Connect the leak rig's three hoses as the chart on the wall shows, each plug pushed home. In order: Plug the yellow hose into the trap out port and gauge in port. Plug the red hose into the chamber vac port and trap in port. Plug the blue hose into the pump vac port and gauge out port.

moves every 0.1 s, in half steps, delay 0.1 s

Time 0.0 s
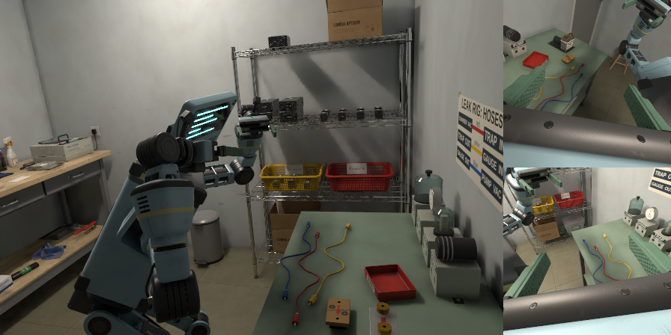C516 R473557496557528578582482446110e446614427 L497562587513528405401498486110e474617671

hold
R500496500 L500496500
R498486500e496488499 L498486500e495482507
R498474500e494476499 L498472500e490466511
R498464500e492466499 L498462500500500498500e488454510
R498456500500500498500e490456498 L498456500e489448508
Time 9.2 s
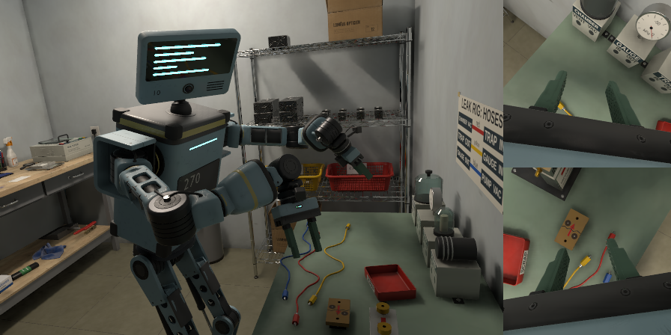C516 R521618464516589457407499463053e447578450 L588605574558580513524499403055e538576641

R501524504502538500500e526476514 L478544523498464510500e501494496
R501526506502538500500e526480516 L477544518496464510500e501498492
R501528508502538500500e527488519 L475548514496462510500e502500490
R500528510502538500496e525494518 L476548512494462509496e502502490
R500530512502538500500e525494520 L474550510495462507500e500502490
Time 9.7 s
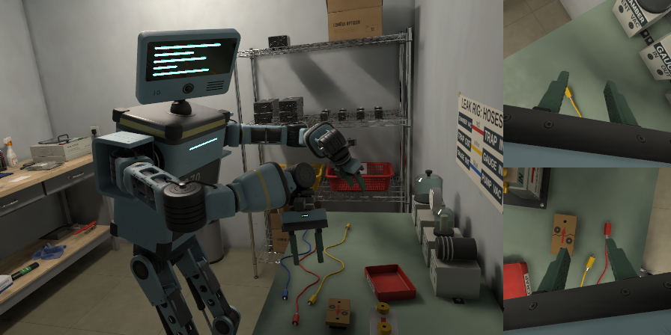C516 R522625466499590456400499499046e454574455 L583618580543586528555500417046e538575639

R502532514500538498500e525496522 L474550508495464507500e500504488
R502534514500538498500e524506524 L477554504495464507500e498514486
R501540516502538500500 L477560502495464505500
R502544514502538498500 L482562499495464505500
R502550514502534498500 L486562498495466503497
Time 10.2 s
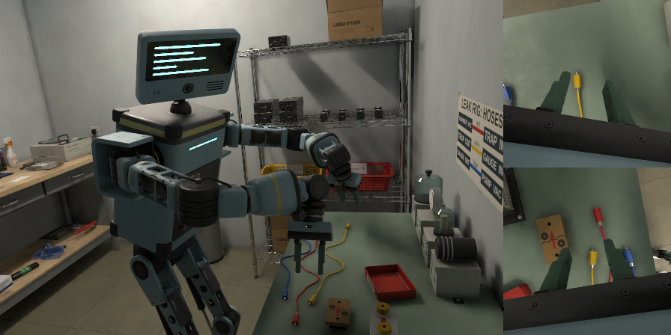C516 R522634469485590460406499534046e460577461 L576633581527589536580500440046e538581635

R500548510500528498500 L490556498498472502497
R499540504500520498500 L494542501498480500500
R500524500500510498500 L498522500498490500500
L500508500500496500500
hold
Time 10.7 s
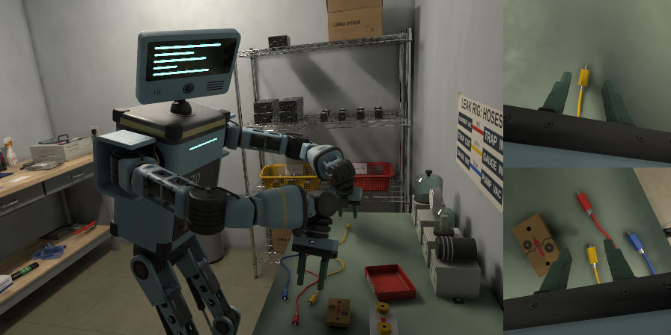C516 R522644471479591464414500552046e462582464 L575644581519591538590500457043e536586632

hold
R500502502500500500495 L500502500500502500497
R501512504502500500500 L500510502
R503522509504500499491 L501520504500500500495
R506532513507500497500 L501532506
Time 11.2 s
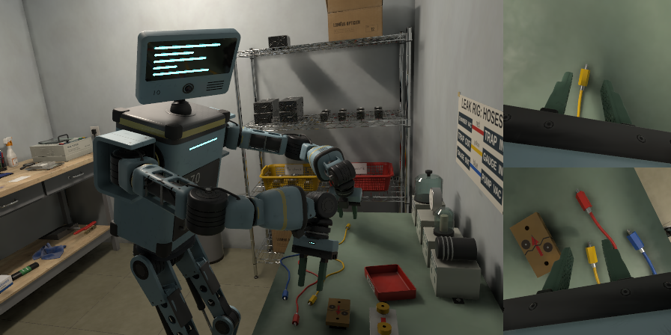C516 R522646472479591465414500552036e462584465 L575646581519590538590500456035e536587632

R508538513507498495500 L501538506
R504540511505498497500 L501538504
R501536506502500498500 L500534502
R502528502 L500524500
R502516500500500500497 L500516500
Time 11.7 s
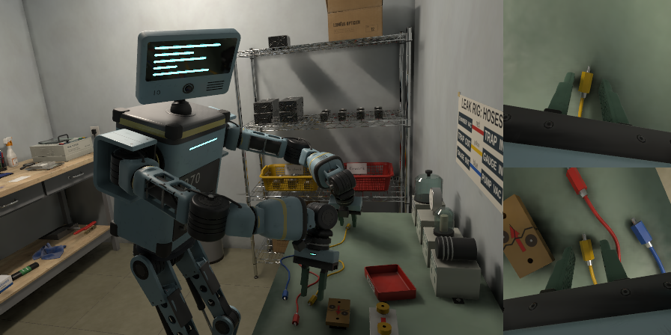C516 R523655474481593469414500551036e462588467 L575655582519590538590500457035e535591632

R500508500500500500497
hold
L500502500500500502500
R498506500502500500467 L500502500500500502465
hold
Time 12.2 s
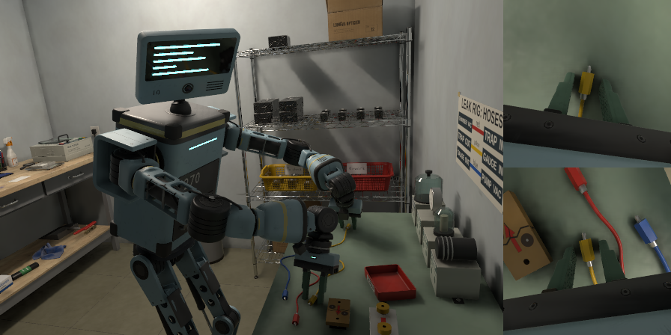C516 R524656474482593469414501551026e462588467 L575656582518591538590500457035e535591631

hold
hold
hold
L498502502
hold
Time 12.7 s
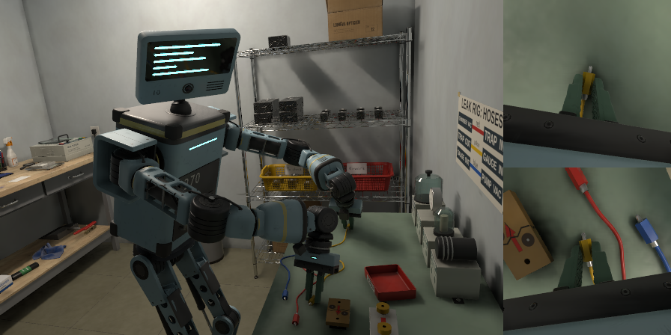C516 R524656474482593469414501551014e462588467 L575656582519591538590500457014e535591631

hold
R501484508500498502500 L495482493
R505460517500494502500 L492460485500504500500
R516426525500486500500 L494430473500514500500
R519410530500478500500 L491416468500522500500
R521408530500470500500 L492412464500528500500
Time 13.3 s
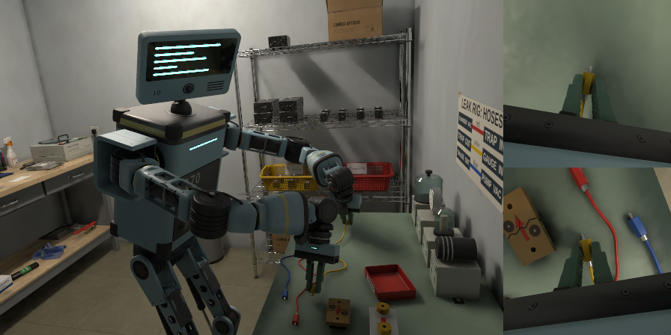C516 R526646478484593468411500545014e464582467 L574646578521591537587500451014e537585631

R522422526500466502500 L493420466500532502500e511448496
R519442521500464502500 L495438471500534502500e511446498
R517458517500464500500 L498456475500534500500e508458501
R514474512500464500500 L497474479500534500500
R512482512500464500500 L499482482498534502500
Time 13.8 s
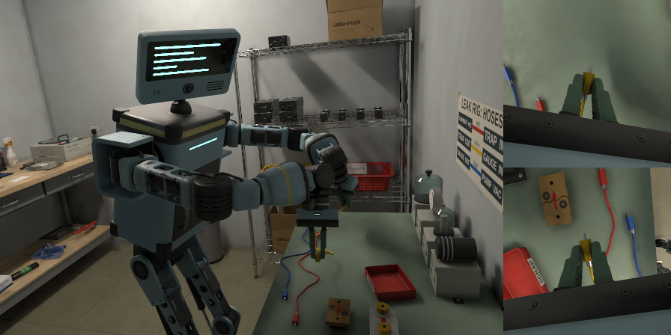C516 R531629484494593464401500514014e466574467 L572628570531591529568500427014e539575630

R513488510500464500500 L501488484498534502500
R513494508500464500500 L503492484500534500500
R511498508498464500500 L500496486500534500500
R509498506498468500500 L500498488500530500500
R507498505500476500500 L499500492500522500500
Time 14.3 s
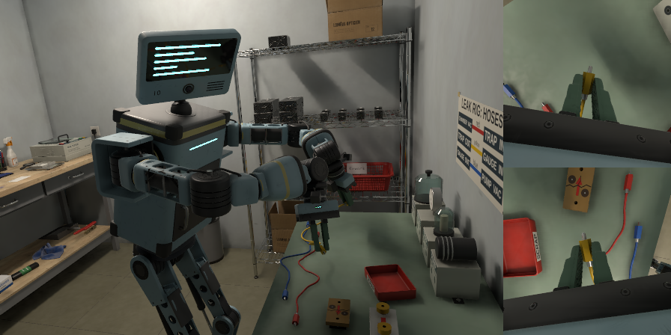C516 R534626487507592463402499480014e465572465 L572626566538591518542500409014e539573633

R504500503500484500500 L501502494500514500500
R502502502
hold
hold
B503500502
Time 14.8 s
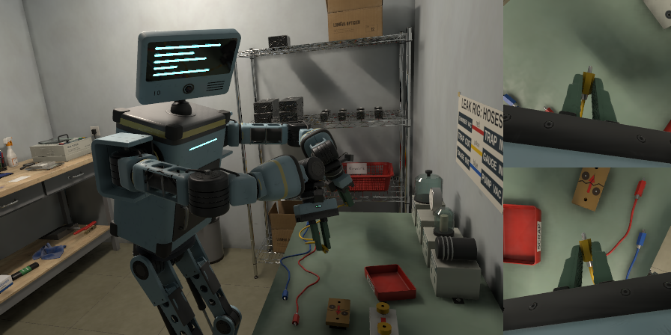C516 R535626487510592463404499471014e465572465 L572626565540591515534500406014e539573634

B513502507
B527504514
L506504499500502502500 B541507521
B552509526
L506504499 B558510529
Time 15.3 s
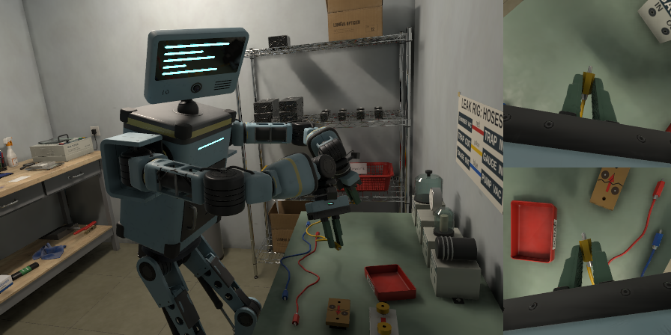C516 R551626489512592464406500466014e487572463 L585626569539591516537500407014e551573637

B558510529
B553509527
B544507523
B532505517
B517503510
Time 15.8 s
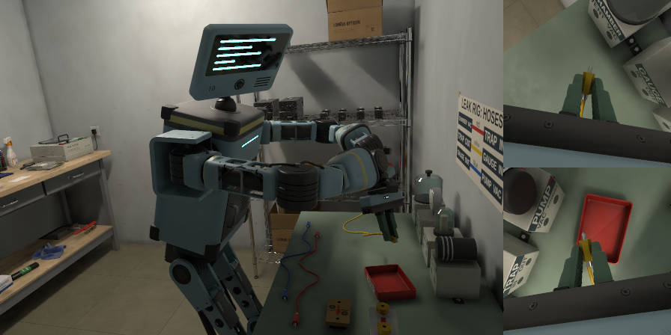C516 R588627495515592465410499457014e523572463 L614626577536591520546501411014e571573641

hold
hold
hold
hold
hold
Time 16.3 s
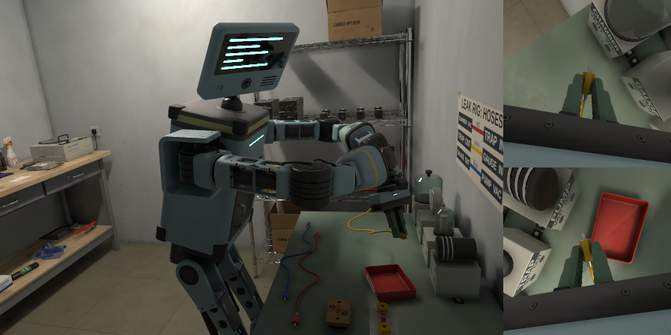C516 R590626497516592465410499456014e525572463 L614625579537591520547500412014e572573642

hold
hold
hold
hold
hold
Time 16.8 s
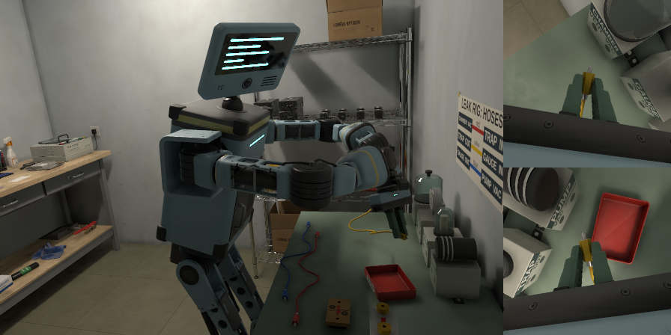C516 R590626497516592465410499456014e525572463 L615626579537591520547500412014e572573642

R505506505500492500500 L501506494500508500500
R508514511500482500500 L500514486500516500500
R515524521500472500500 L502524478500526500500
R520528526498464498500 L505530472498532500500
R522530528498462498500 L505532468498536500500
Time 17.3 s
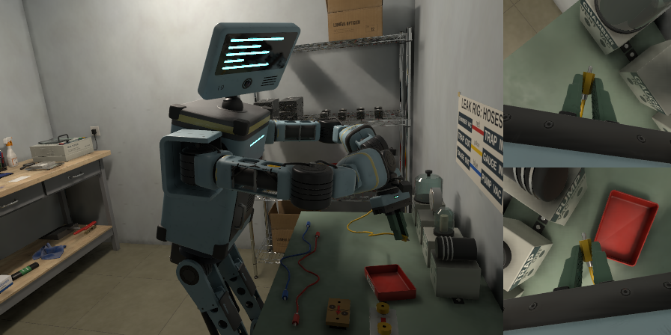C516 R593630500521592468418499443014e526574464 L615629575539591515534501406014e572575642

R519532530500462498500 L503534468500536500500
R520534528500460498500 L503534468500536500500
R520534528500460498500 L503534468498536500500
R519534530500460498500 L501534468498538500500
R519538532500462498500 L501538470498536500500
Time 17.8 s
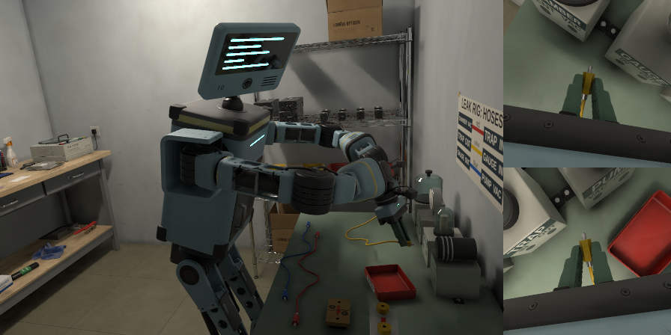C516 R598639507533592477444500417014e526578466 L617639567542591501501500400014e571579640

R518538527500464498500 L501538472498534500500
R516536525500466498500 L500536474498532500500
R511528518500474498500 L501528480500524500500
R508518513500484498500 L502518488500514500500
R503508507500492500500 L499508494500506500500
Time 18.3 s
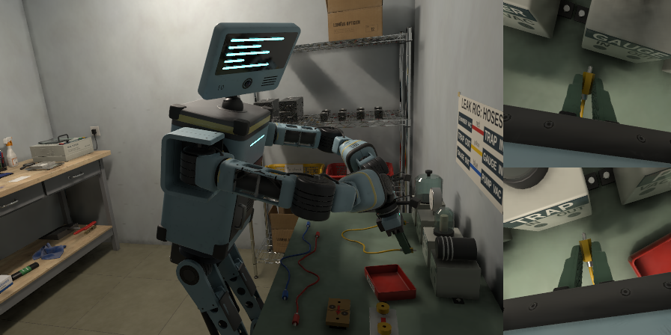C516 R602648514540591488470500405014e526582468 L617647560541591489474500403014e571583639

L498504498
R500500500
hold
L502500500
R507500497 L506500499
R511502494500498500500 L513500496
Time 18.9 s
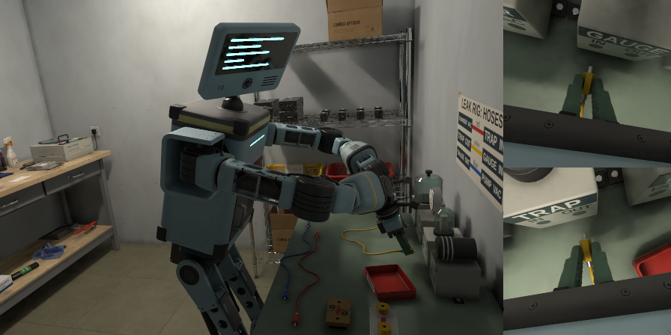C516 R603648515540591489472500404014e526582469 L617648560540591489472500404014e571583638

R517502493 L517500493500502500500
R519502493 L519498493e504492487
R517500495 L517498495
R513500496 L515500496
R513500496500500502500 L513500496
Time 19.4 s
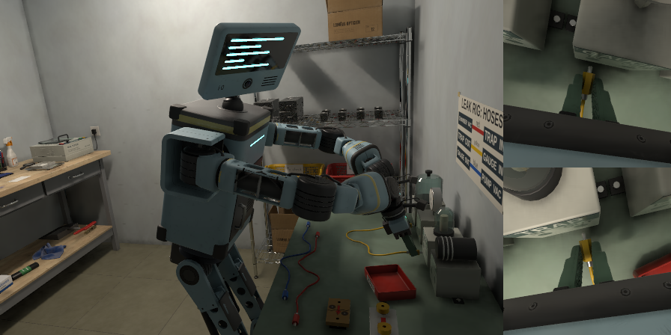C516 R607649513540591489473500404014e527583471 L621648558540591488471500404014e571582635

R515500496 L513500496
R515500494 L515500496
R517500495500500498500 L517500495
R524498492 L526500492
R532498489 L534500491
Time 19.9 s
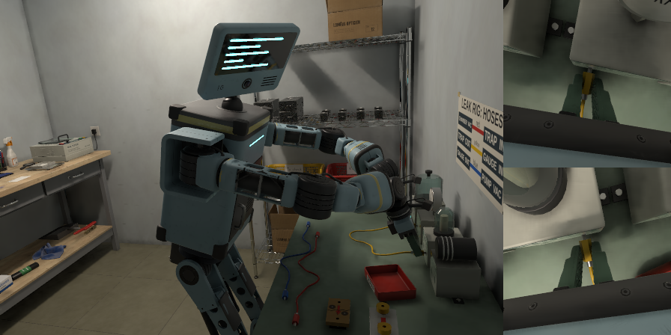C516 R610649512538592489474500404014e529583474 L624648557539591489472500404014e571583632

R538498488 L540500488
R543500487 L547502487497500495500
R536500488
hold
R526500490 L528500492
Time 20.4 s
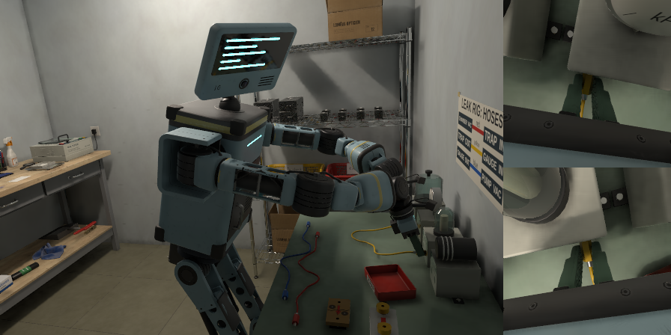C516 R611649512536592489474499404014e530583476 L625648557537592490472501404014e571583630

R515498494 L517500495
R507498497 L508500499
R498498498 L500500500
R498498500 L498500500
hold
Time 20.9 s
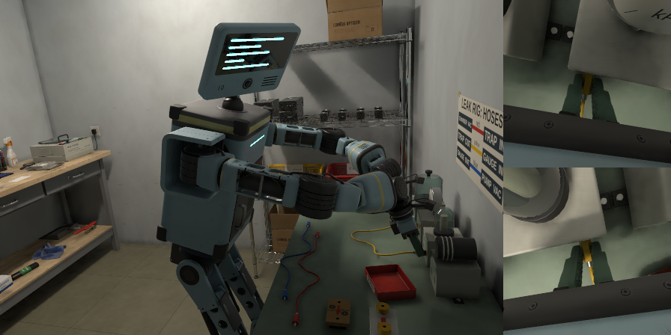C516 R611649512539592490474500403014e529583473 L625648557539591488472500404014e572583633

hold
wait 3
L496498501
hold
L494498501
hold
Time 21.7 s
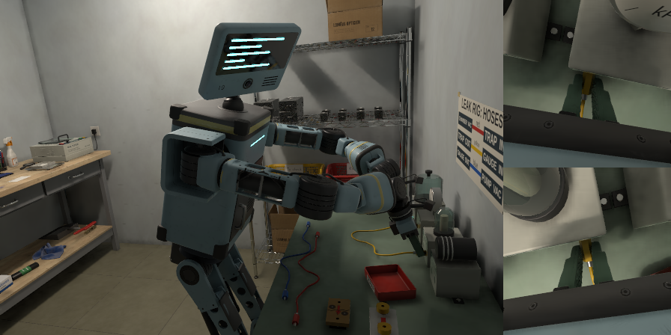C516 R611649512539591489474500404014e528583473 L625648557540591488472500404014e571583633

hold
L498498500500500500500
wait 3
R496498499500500500518 L498498502500500500518
hold
hold
L500500500
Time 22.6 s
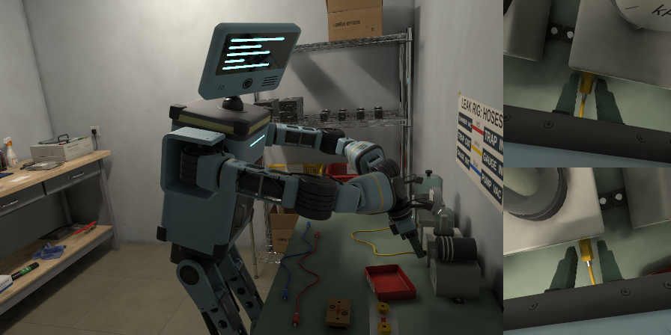C516 R611649512539591489474500403032e528583473 L625648557540591488472500404032e571583633

R498494500 L498494502
R489478502 L485476504
R476458498500504500500 L470456507502496500500
R458446483500508500500 L453444515502488500500
R448446469500516500500 L448448518500480500500
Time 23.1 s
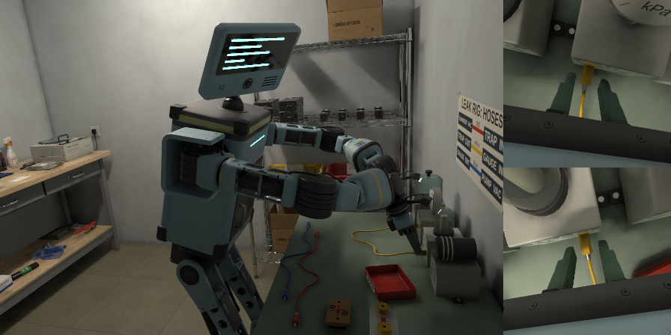C516 R607643512539591489472500404032e526579467 L620642558541591489474500403032e572579637

R448458457500524500500 L461464516500472498500
R455474452500530502500 L474482510500466498500
R464488449500532502500 L485492508500466498500
R471492453500532500503 L489494506500466498503
R475494455500532500500 L489496506502466498500
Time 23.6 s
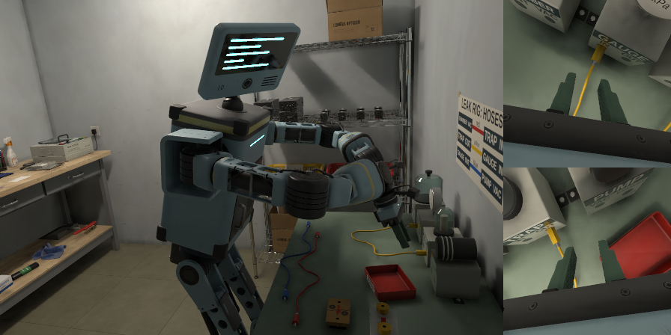C516 R595635500535591480450500414033e520576456 L612635562544590500501500400032e572578637

R475498457498532500500 L491496507502464498500
R475500457498532502500 L491498507502464498500
R476500460500530502500 L491500507500466498500
R478500460500530500500e488494484 L493500507500468498500
R481502467500526500500 L495498505502472498500e501496480
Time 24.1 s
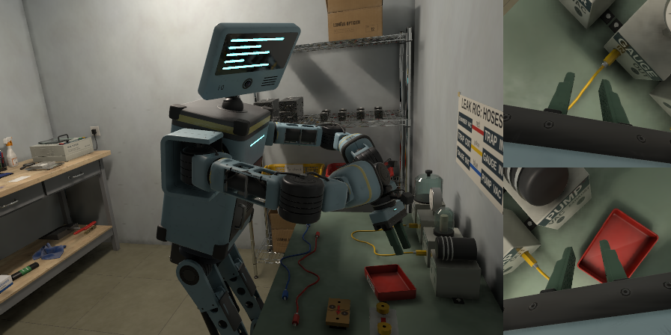C516 R588634488528591470427500432035e517575452 L609634563543589515533500406035e572579631

R486500475500518500500 L495498503502480498500
R492498485500510500500 L498498500500490498500
L498504500500496500500
hold
hold
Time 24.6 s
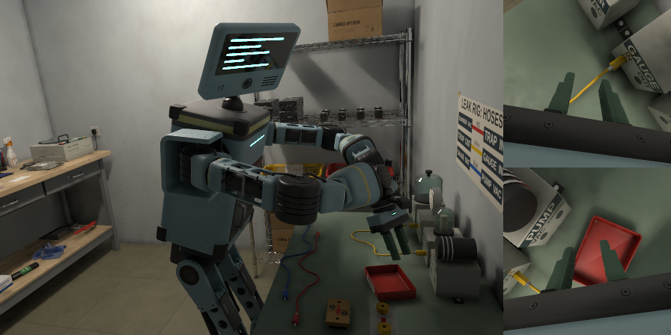C516 R586634483524591467419500441035e515575450 L609634564541589521545500411035e572579629

hold
hold
hold
L504500501
hold
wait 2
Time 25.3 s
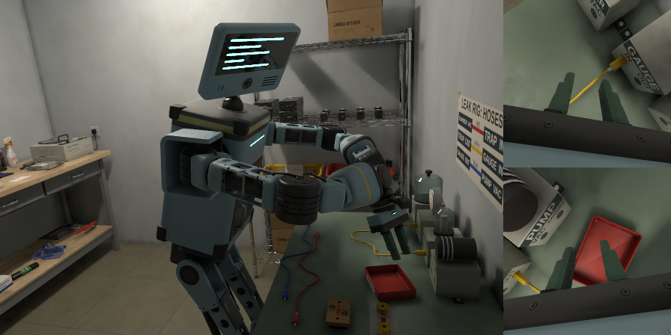C516 R586634483524591467419500441035e515575451 L609634564541589521545500411035e572579629

B498499500
B491498500
B479495501
B466491501
B454488502
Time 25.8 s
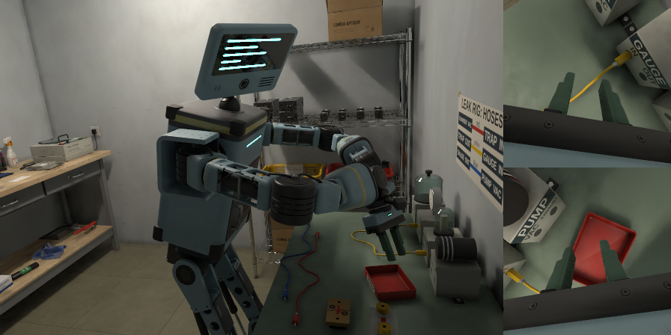C516 R579635484524591467419500441035e507575451 L602635565541589521546500411035e564579629

B446486502
B441484502
B439484502
B439484503
B443485502
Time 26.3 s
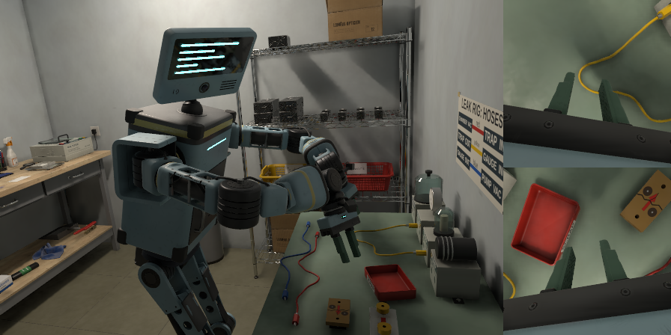C516 R546634486524591467420500440035e476575452 L568634567541589521546500411035e531579631

B449487502
B458489502
B468492501
B480495500
hold
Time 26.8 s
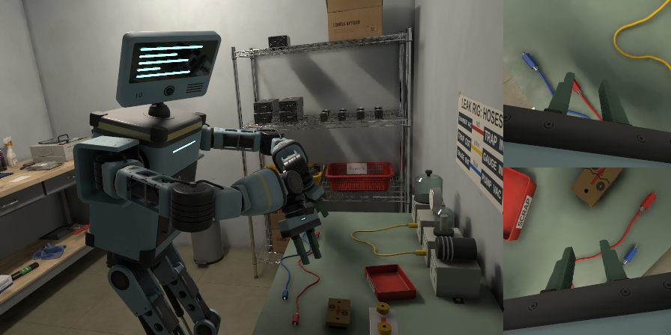C516 R524634487525591467420500440035e455575453 L546634568541589522547500412035e509579632

hold
hold
hold
hold
hold
